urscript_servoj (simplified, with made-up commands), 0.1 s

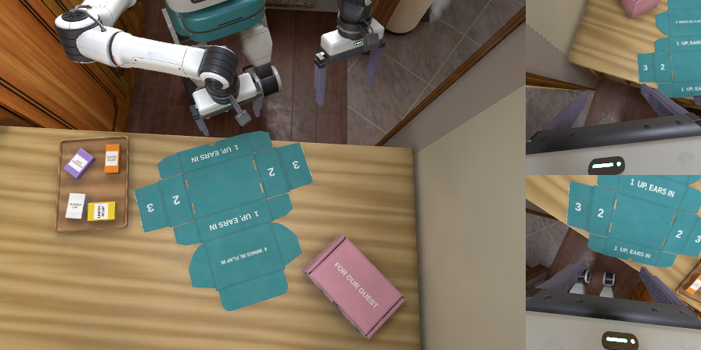R joints 122 24 -103 78 -62 97 -127, 493 -123 150, 0 0 -100, 0 -100 0, 128. L joints 116 38 -86 93 -85 94 -123, 538 168 184, 38 -5 -92, 0 -100 5, 128. Torso joints 206. Base. Camera 827 -177 983, -20 9 -98, 38 93 1
right: servoj([2.1353, 0.4157, -1.7963, 1.3638, -1.0736, 1.6911, -2.2204])
right: rq_move(0)
left: servoj([2.0201, 0.6599, -1.5019, 1.6234, -1.4895, 1.6342, -2.1493])
left: rq_move(0)
set_torso([0.206])
set_base([0.000, 0.000, 0.0000])

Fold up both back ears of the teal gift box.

right: servoj([2.1377, 0.4179, -1.7951, 1.3686, -1.0721, 1.6920, -2.2175])
left: servoj([2.0223, 0.6613, -1.5006, 1.6274, -1.4878, 1.6362, -2.1467])
set_base([0.046, 0.000, 0.0002])
